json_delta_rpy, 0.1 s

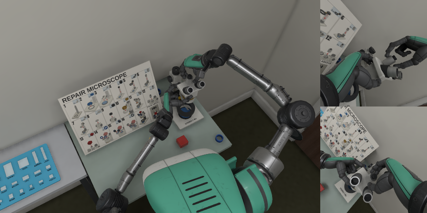R 546 -302 283, -1 -1 -100, 92 40 -1, 30, tips 15 24 124, 24 69 125, 6 69 125, -10 41 61, -22 40 55. L 535 -281 213, 3 -100 -1, -100 -3 0, 52, tips 15 -13 124, 24 -81 125, 6 -81 125, -10 -43 56, -22 -42 51. Base. Camera -44 184 1229, 47 -27 -84, -48 -88 2

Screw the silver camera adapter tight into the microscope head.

{"right": {"position": {"x": 0.0, "y": 0.0, "z": -0.5}, "rotation": {"roll": -0.1, "pitch": 0.3, "yaw": 11.5}, "ring": {"ring_x": 0.1, "ring_y": 0.4, "ring_z": 1.1}}, "left": {"grip": 0.39}}
